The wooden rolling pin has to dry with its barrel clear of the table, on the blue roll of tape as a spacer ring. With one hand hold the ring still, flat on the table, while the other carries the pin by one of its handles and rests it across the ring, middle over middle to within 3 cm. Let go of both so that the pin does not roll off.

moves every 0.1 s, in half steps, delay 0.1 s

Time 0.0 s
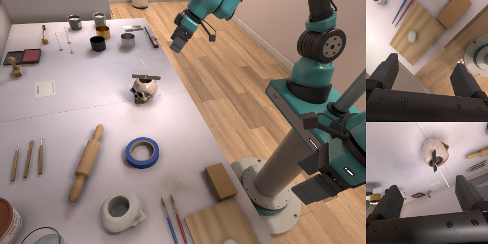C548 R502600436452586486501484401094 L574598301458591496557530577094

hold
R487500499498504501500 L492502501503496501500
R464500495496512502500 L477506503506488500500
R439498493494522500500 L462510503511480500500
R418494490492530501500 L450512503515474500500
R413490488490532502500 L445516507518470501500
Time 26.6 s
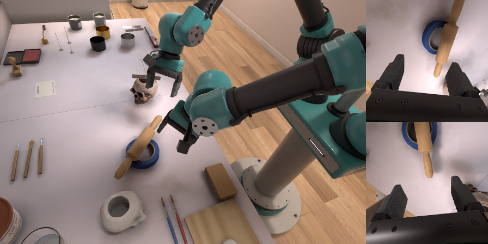C548 R494615385484591461407500537080 L506622343462592506415463538075

hold
hold
hold
hold
hold
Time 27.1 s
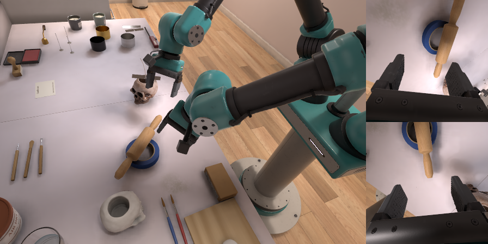C548 R494615385484591461407500537080 L506623343462592506415463538075

hold
hold
hold
hold
hold
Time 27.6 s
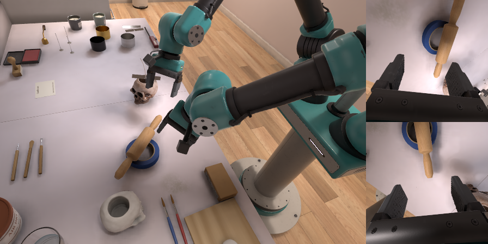C548 R494615385484591461407500537080 L506623343462592506415463538075

done
